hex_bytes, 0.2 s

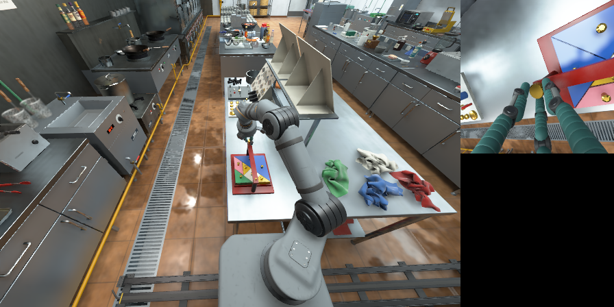R 121 655 687, 21 92 34, 40 24 -89, 28. Base. Camera 1635, 0 75 66, 100 0 0

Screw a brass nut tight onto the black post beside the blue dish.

8077FC8096F2866A9DD45800800800
